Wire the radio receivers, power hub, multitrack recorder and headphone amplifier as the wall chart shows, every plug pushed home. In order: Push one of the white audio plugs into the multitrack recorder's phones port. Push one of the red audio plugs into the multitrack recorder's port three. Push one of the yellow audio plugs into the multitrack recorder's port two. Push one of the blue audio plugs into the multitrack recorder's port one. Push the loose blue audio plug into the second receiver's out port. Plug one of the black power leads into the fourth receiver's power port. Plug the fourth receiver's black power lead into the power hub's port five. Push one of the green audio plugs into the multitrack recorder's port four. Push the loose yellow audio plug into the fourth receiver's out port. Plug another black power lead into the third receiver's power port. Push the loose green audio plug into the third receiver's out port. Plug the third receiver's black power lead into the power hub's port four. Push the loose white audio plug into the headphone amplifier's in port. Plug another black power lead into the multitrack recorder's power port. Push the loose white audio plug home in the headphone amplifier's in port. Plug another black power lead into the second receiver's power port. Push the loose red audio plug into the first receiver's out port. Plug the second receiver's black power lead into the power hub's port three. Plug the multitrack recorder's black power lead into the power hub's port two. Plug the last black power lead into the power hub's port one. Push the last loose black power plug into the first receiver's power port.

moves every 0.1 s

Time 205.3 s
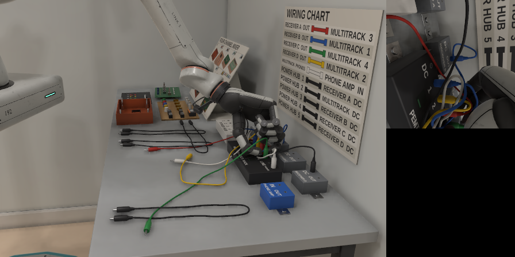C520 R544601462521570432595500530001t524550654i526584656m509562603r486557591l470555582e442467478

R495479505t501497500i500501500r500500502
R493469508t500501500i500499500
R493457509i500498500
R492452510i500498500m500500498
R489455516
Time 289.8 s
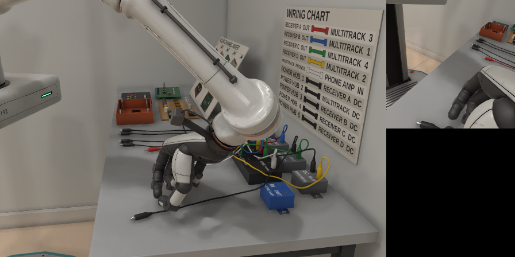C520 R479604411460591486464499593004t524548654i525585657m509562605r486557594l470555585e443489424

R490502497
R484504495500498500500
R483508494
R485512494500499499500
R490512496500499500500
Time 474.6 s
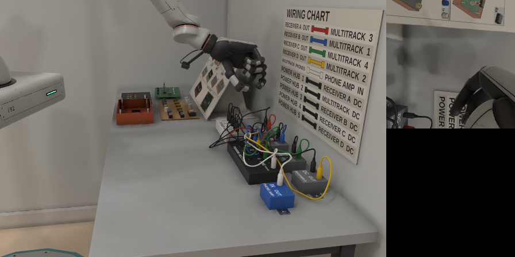C520 R545571525547566441579498561020t524537656i524596657m509562605r486557593l470555585e426457501

R471471461503511502500t496485514i497517516
R468479453503514503500t498485518i498513519
R468486449503515504500t501485514i499516513
R468489449503514504500t501481508i500517506
R469490453502512503500t500482503i500518502
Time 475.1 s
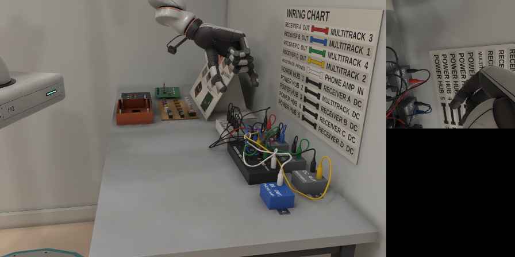C520 R527562500530572438591498541061t522510677i521624678m509562605r486557593l470555585e415441490

R474492460501510502500t499481501i500518501
R480494469500507502500t500482499i500517499
R487496479t500483498i500515498
R492497488i501509498
hold
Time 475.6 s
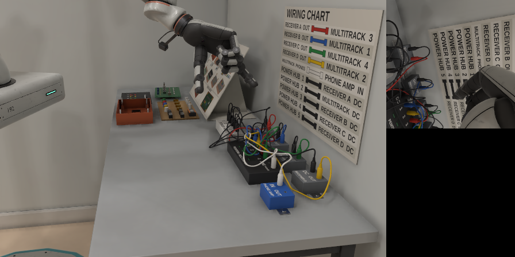C520 R519560489524573436594499535098t521485675i521647677m509562605r486557593l470555585e409435484

hold
R499499499500501500500
hold
hold
hold
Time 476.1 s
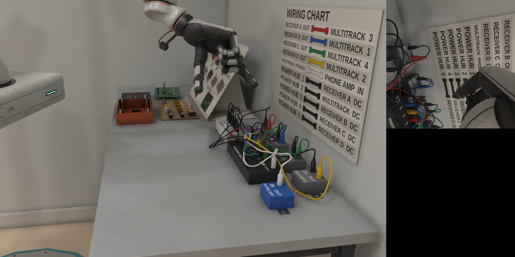C520 R519560489523573436594500534099t521485675i522648676m509562605r486557593l470555585e409435484

hold
hold
R499499499
hold
hold
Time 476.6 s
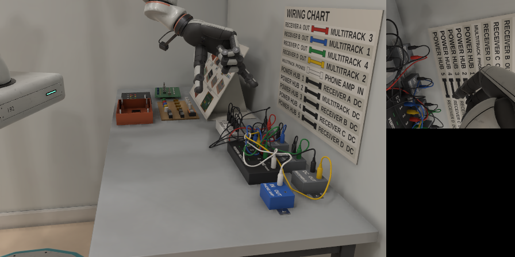C520 R519560489523573436594500534099t521485675i522648676m509562605r486557593l470555585e409435484

done
